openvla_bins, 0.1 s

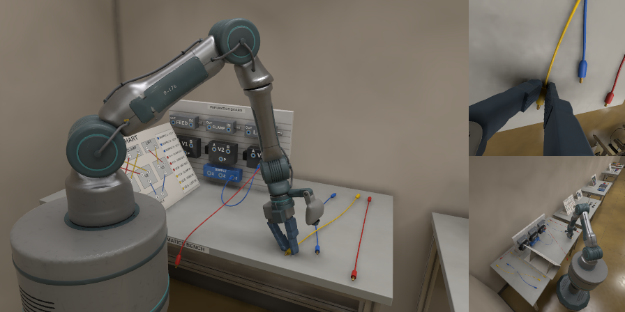R 175 278 1037, 23 97 12, 77 -11 -62, 11. Base. Camera 593, 3 -95 -31

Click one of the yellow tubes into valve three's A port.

129 119 126 128 128 128 21 128 128 128
